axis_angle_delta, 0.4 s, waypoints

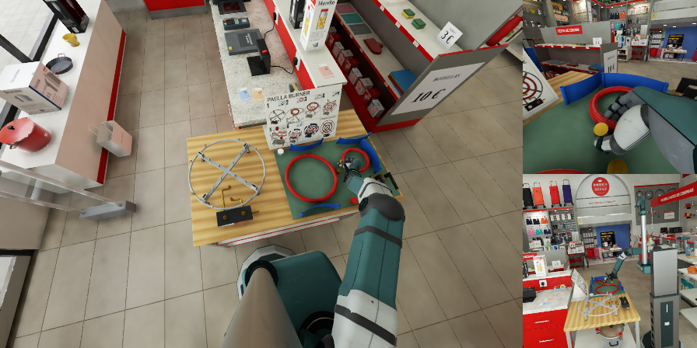R 513 589 28, -9 66 -74, 99 14 0, 39, tips 15 19 124, 21 72 125, 5 74 125. Base. Head 77 66. Camera -47 231 921, 9 40 -91, 98 -22 0

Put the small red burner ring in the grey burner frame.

position: -0.3 -0.1 0.1; rotation: -0.84 0.01 0.54 2.8; gripper: 2.5; thumb: 0.1 0.5 0.0; index: 0.0 -0.4 -0.1; middle: 0.0 -0.3 -0.1
base: 0.0 0.0 0.0
